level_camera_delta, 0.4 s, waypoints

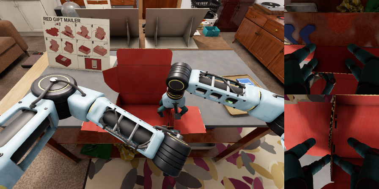R 125 476 321, 7 99 11, -100 7 -1, 62, tips 19 -39 131, 19 39 131, -19 7 125, -19 -7 125. L 74 481 207, 5 84 54, -100 4 2, 62, tips 19 39 131, 19 -39 131, -19 -39 130, -19 39 131. Base. Head 0 49. Camera 1311, 0 75 66, 100 0 0

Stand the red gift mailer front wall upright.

R500503497499500500500i500500500m500485491r500516490 L499499505501500500500t500501500i500499500m500500501r500500500 B500500500
